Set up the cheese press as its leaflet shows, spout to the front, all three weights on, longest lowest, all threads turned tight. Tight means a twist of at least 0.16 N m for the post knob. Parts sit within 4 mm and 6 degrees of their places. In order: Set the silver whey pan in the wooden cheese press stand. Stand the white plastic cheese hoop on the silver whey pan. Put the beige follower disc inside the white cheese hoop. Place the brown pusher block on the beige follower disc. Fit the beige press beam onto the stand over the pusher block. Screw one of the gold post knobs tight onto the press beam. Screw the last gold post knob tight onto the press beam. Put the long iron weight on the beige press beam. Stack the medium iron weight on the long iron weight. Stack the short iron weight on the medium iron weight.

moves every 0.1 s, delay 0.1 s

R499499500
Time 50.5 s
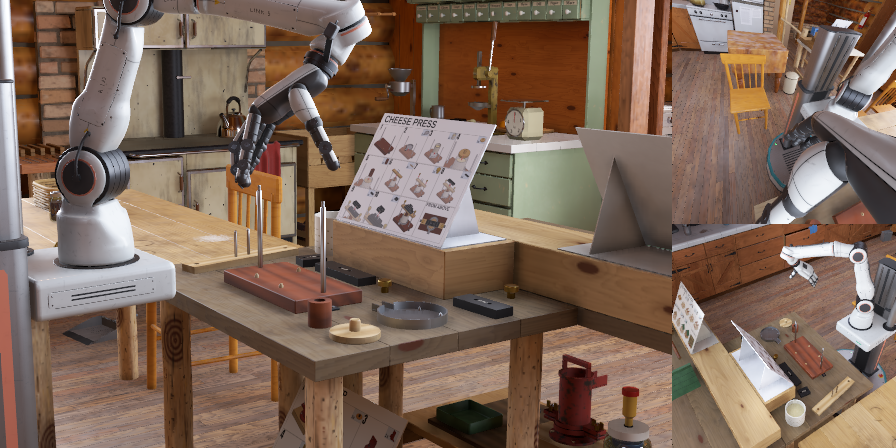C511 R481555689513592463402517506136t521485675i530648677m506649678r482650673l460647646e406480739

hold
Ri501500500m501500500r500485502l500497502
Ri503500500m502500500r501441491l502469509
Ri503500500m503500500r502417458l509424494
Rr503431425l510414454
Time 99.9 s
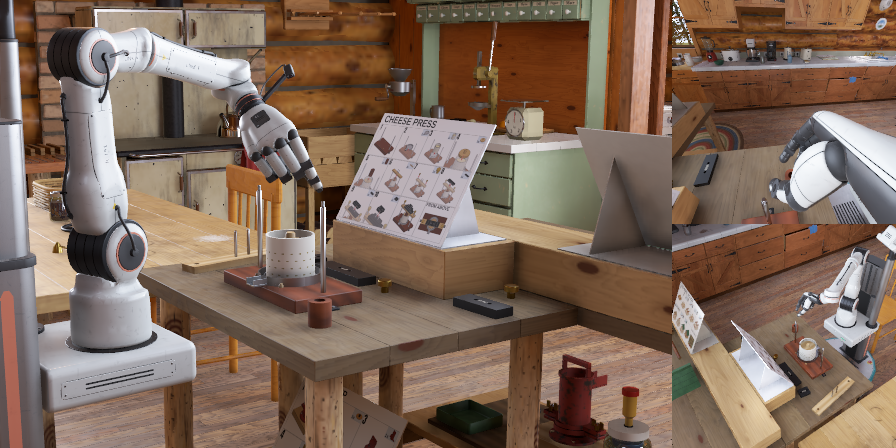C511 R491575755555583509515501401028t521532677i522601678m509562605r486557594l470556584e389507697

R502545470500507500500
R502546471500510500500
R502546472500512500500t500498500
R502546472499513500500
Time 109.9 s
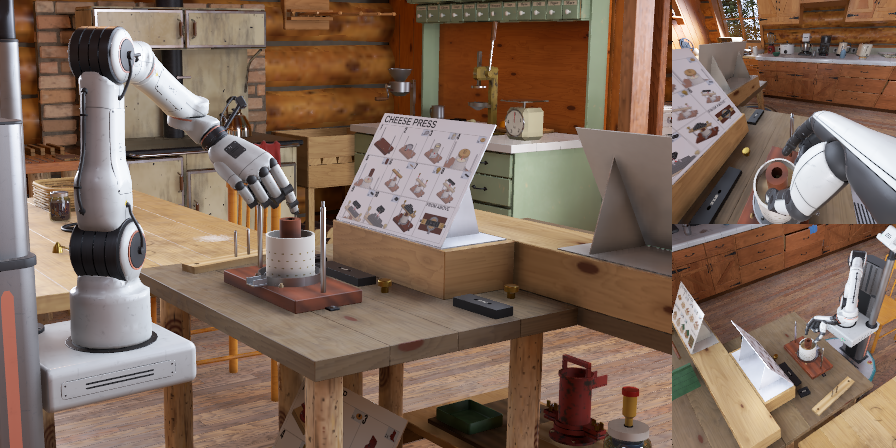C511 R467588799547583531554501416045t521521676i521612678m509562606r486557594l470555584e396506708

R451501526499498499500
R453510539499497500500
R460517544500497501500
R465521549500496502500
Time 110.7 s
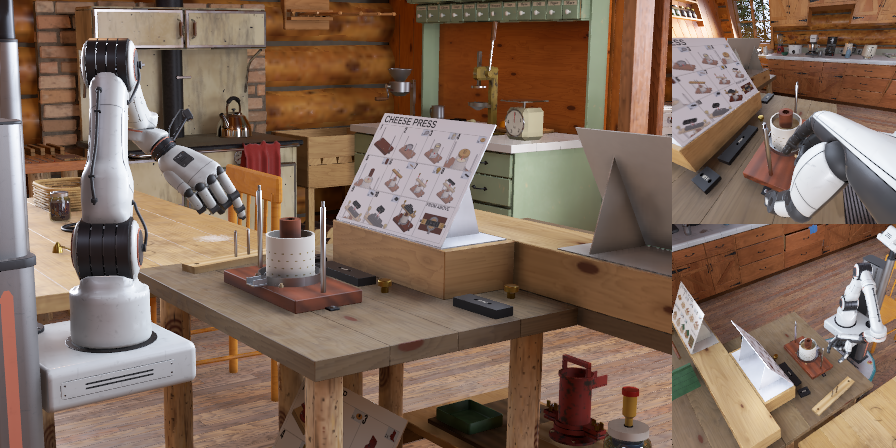C511 R436600837545583533561499420046t521520676i521613678m509562606r486557594l470555584e393514743

R498522558501494501500
R503523558501495501500
R507524557502495501500
R509525548
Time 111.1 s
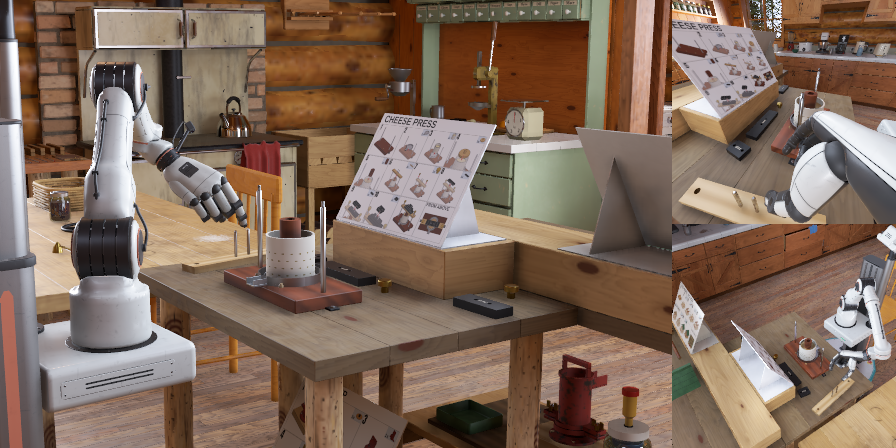C511 R436610862542584535565499424046t521520676i521613678m509562606r486557594l470555584e392527764

R510523537502496500500
R507518523
R504513512
R502507505
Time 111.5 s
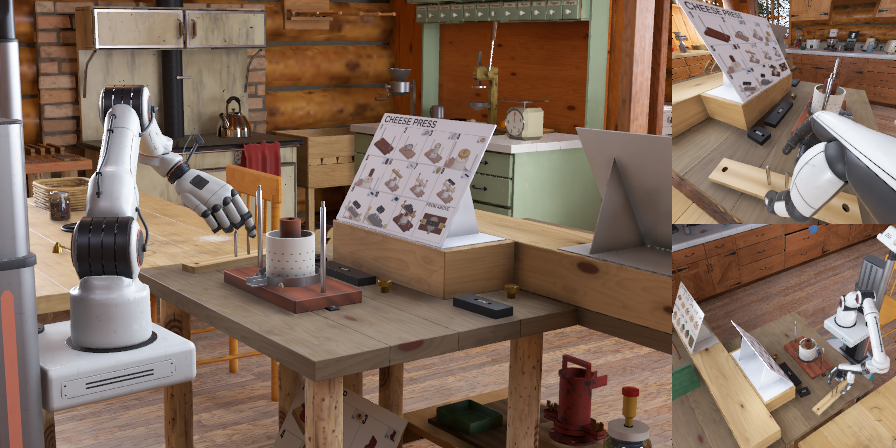C511 R439619874541583537567500426046t521520676i521613678m509562606r486557594l470555584e392536773

hold
hold
hold
hold
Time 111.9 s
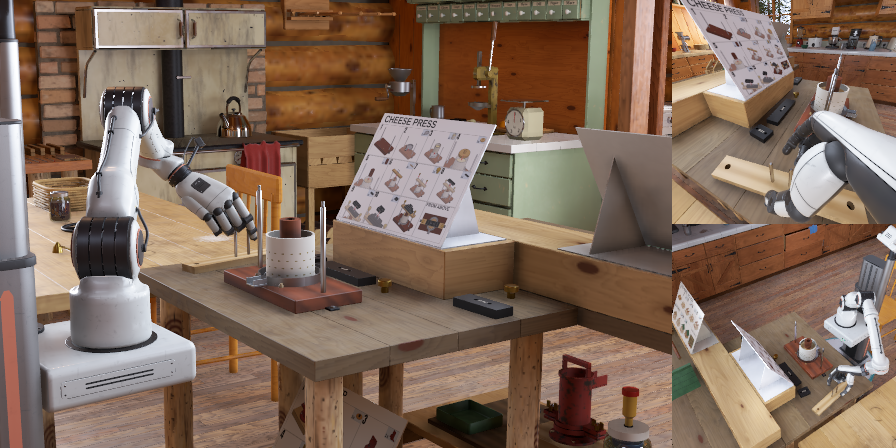C511 R439619874541583538567500426046t521520676i521613678m509562606r486557594l470555584e392536773

R500507498
R500515498
R500521498
R500521498
R499520498
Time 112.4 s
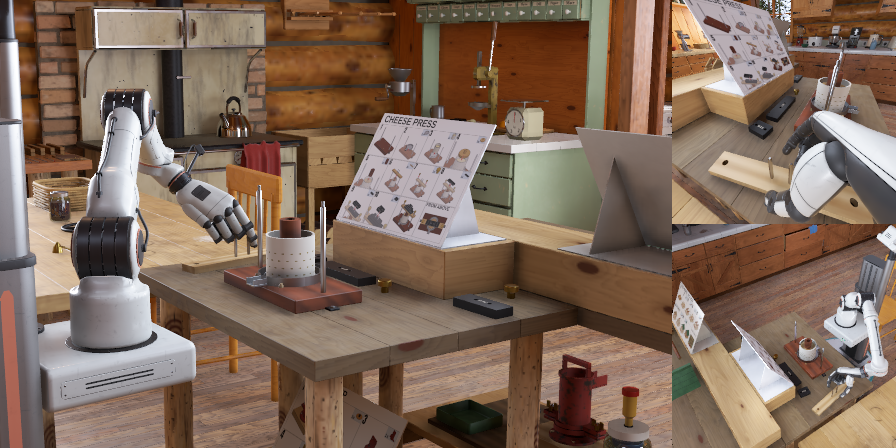C511 R439628874541583538567500426046t521520676i521613678m509562606r486557594l470555584e392538775

R499517499t500503500i500498500
R500513498t500506500i500497500m500500499r500500499
R500508498t500504500i500498500m500501500r500501500
R500504499i500499500m500501500
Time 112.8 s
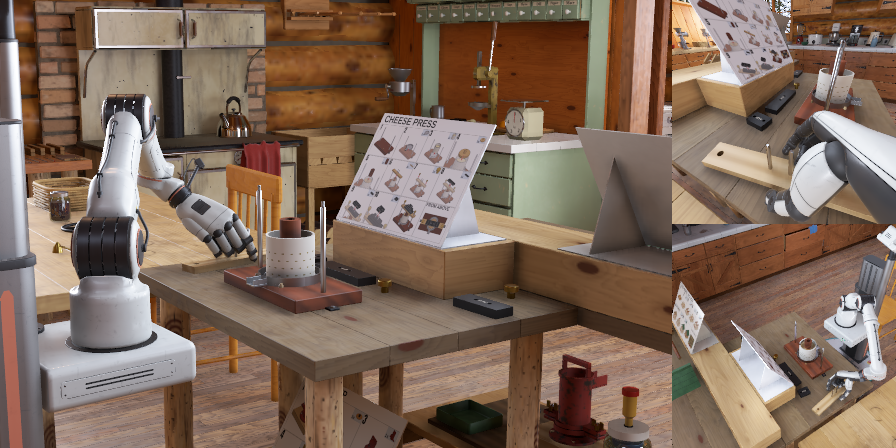C511 R439634874541583538567500426041t521524676i521611678m509562605r486557593l470555584e392540777

R500502499t501508499i501491499m500500498r500500498l500500499
Rt500501500i500498500m500499500r500499500l500500501
Rt500504500i500497500r500499500l501500500
Rt499497501i499502501r500500501l501500501
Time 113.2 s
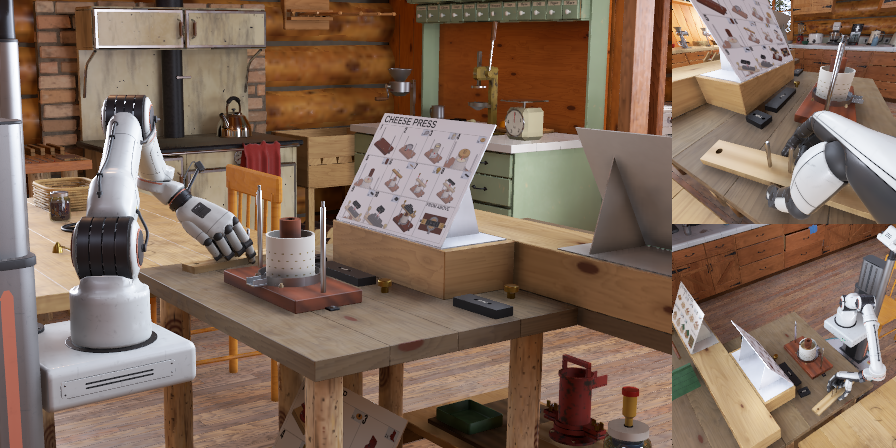C511 R439635874541583538567500426035t522528676i522606678m509561605r486556593l470555584e392540777

Rt499503501i499496501
Rt499504500
Rt499505500i500494500
Rt499500500i500492499
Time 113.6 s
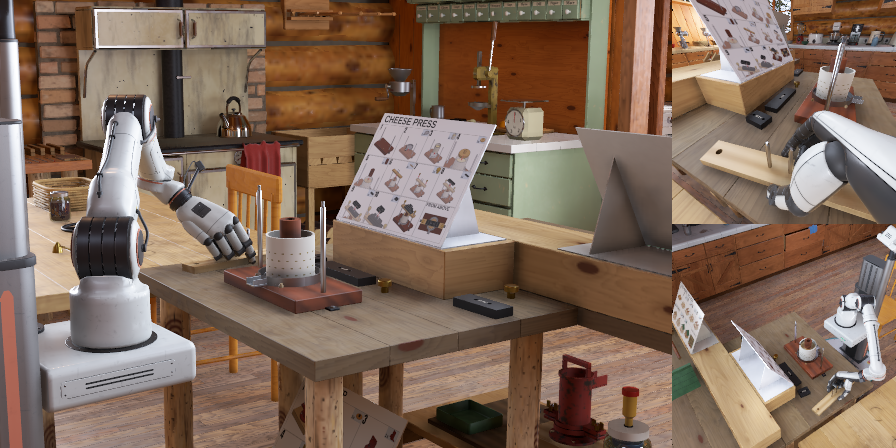C511 R439634874541583538567500426032t522530677i521604679m509561605r486557594l470555585e392540777

Ri500492499
Rt500506499i501492498l500500499
Rt501519496i502481496m500500497r500501497l500501497
Rt502531492i504471492m500499495r500500496l501500496
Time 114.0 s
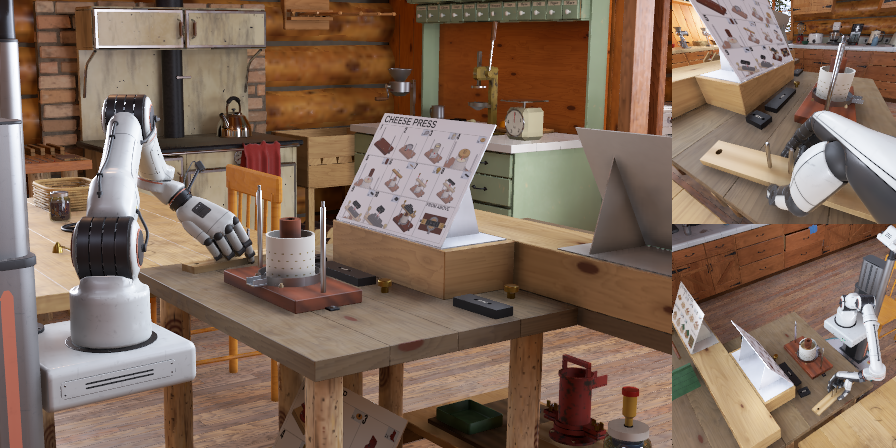C511 R439635874541583538568501426029t522530676i522600678m509561604r486557593l470556584e392540777

Rt502534491i504468491r500500496l501501496
Rm500500495r500500496l501501496
Rm500500495r500500496l501501496
Rr500501496l500501497
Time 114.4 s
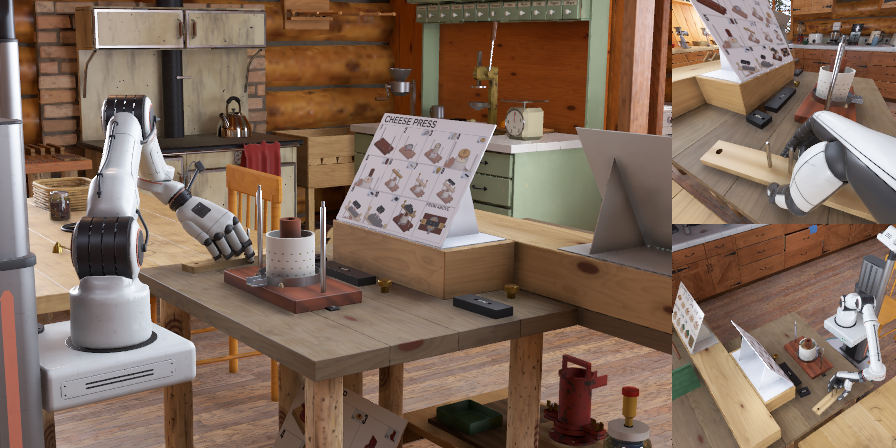C511 R439635874541583538567500426028t522531676i521600678m509561597r486557587l470557578e392540777

R500500499t502532492m500500496r500501496l500501497
R500498499m500500496r500501496l500501497
R500496499500501500500
R500490499m500501497r499501497l500501497
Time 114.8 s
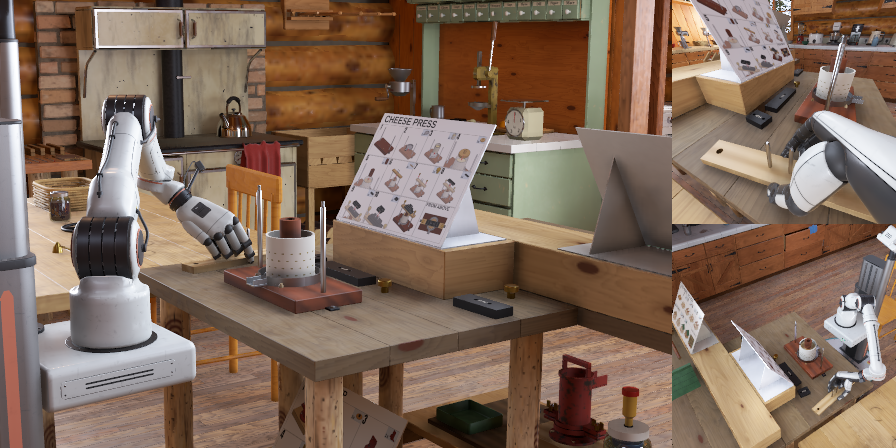C511 R439634874541583538567500426028t522532676i521600678m509561593r486558583l470558575e392540777

R500483499
R500474499500499500500
R500465498500498500500t503532491m500502498r500502499
R500454498500495500500
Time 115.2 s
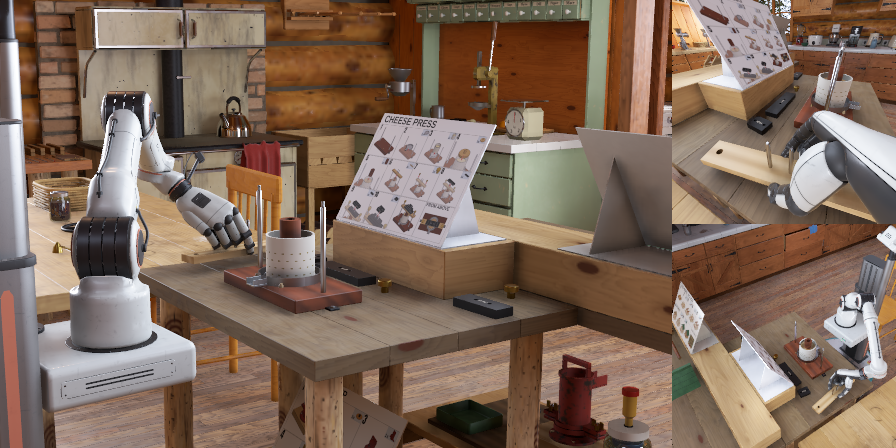C511 R439622874540583538569500427029t521532676i521600678m509563590r486559580l469559573e392537774

R501445496500491500500
R503440494500487500500r499502499
R504438493500484500500
R505438490500482500500
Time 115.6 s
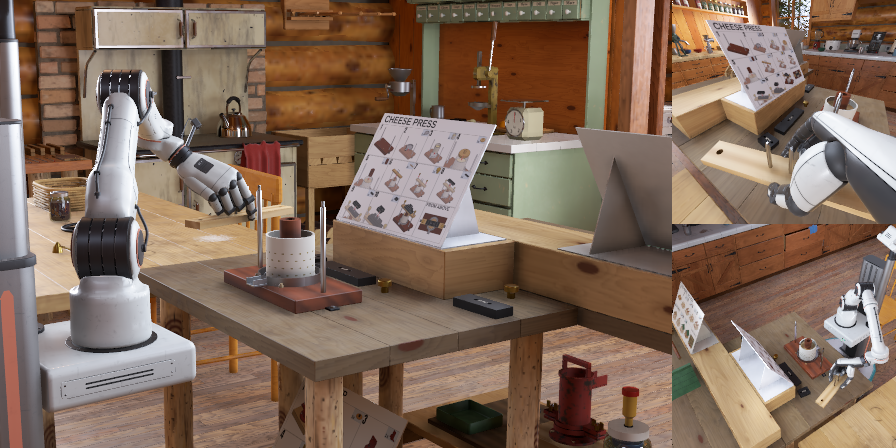C511 R440597872531583546583500444029t521532676i521600678m509564589r485561580l469559572e394523759

R507439486501481499500
R510439481501479499500
R512444476500478500500
R516450468500477500500
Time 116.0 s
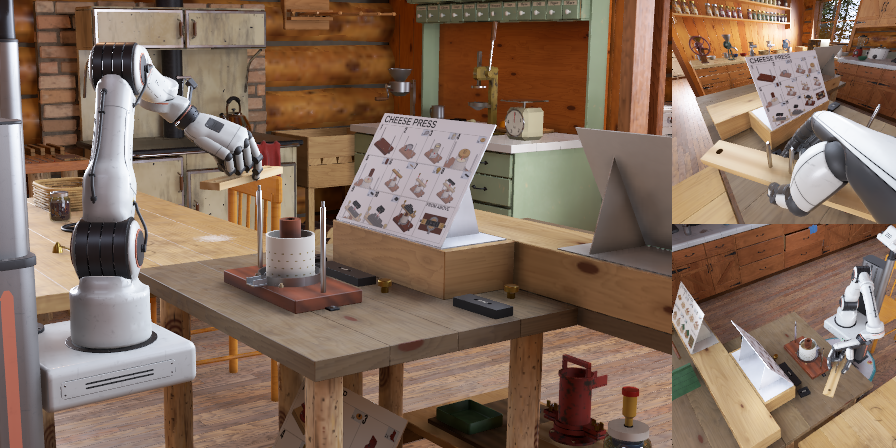C511 R444572864515583554596500473029t521532676i521600678m509564589r485561580l469559572e397511735

R519460461500478500500
R522469455500478500500
R523481453500479500500
R523490452501481500500
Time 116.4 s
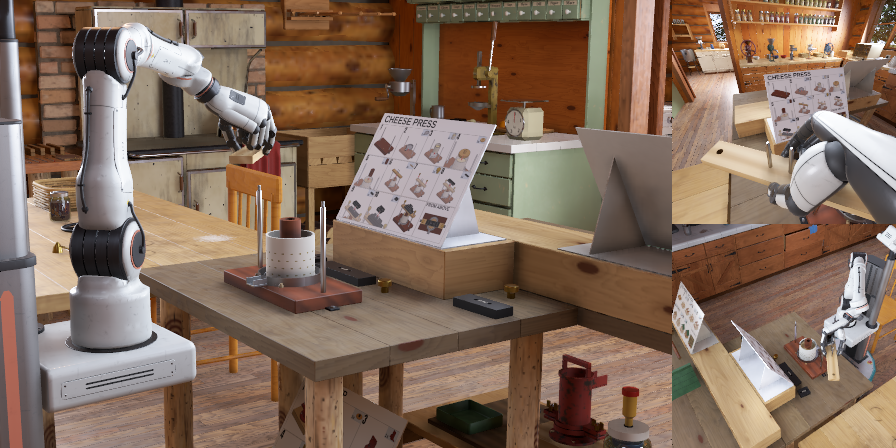C511 R453562846496583555600500506029t521532676i521600678m509564589r485561580l469559572e396506707

R521497457501484500500
R519500462500486500500
R518502466499488500500
R517503467499489500500
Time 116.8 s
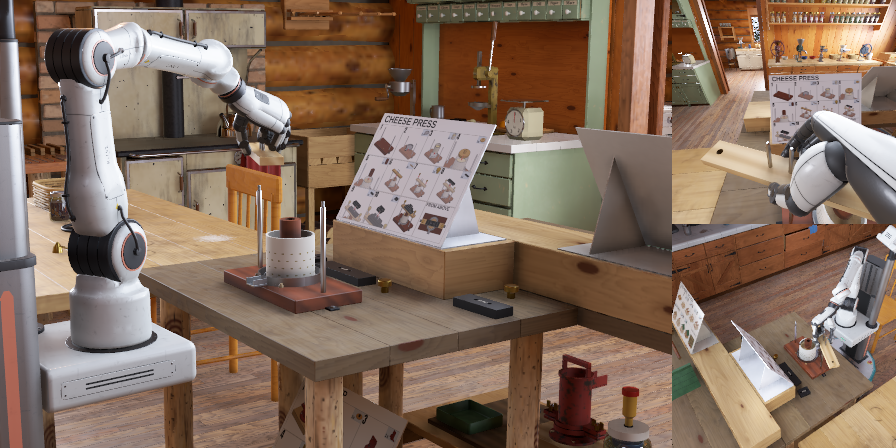C511 R459562832485583554597500525029t521532676i521600678m509564589r485561580l469559572e389507694

R516505467500489500500
R515506468500489500500
R516507468500490500500
R517509466500490500500
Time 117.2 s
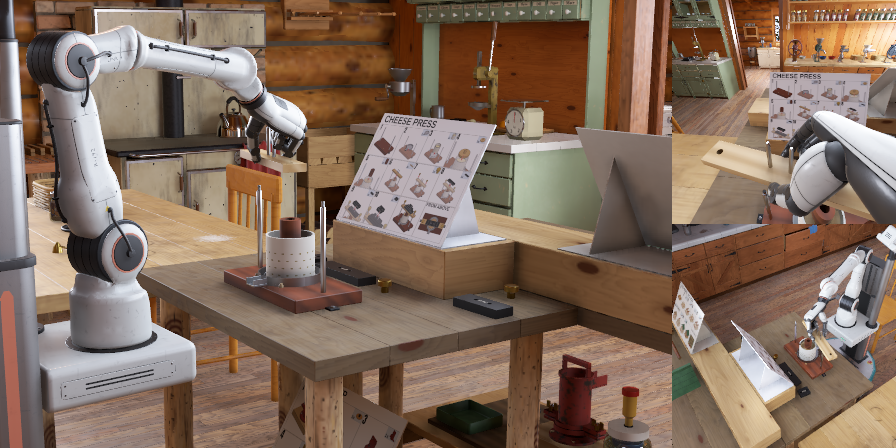C511 R467566817476583551590500543029t521532676i521600678m509564589r485561580l469559572e382508692

R517510464500490499500
R517511464499491499500
R517512465499493500500
R514513470500495500500
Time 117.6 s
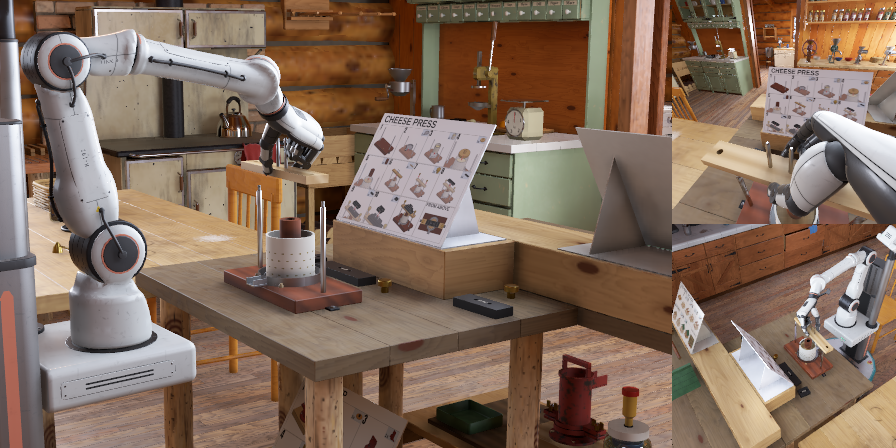C511 R473570803471583548585500552029t521532676i521600678m509564589r485561580l469559572e379508696

R509514480
R504511489
R501506496
hold
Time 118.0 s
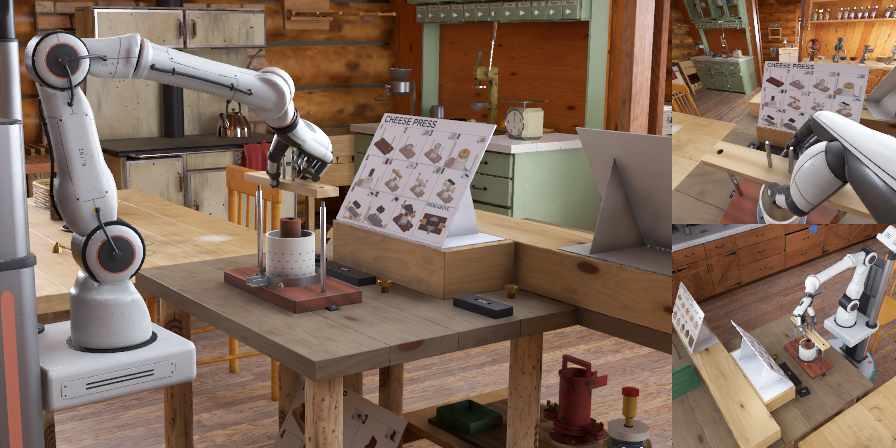C511 R476575798470583548584499554029t521532676i521600678m509564589r485561580l469559572e379508698

hold
R500499501499499501500
R500500502
R501501501500499501500
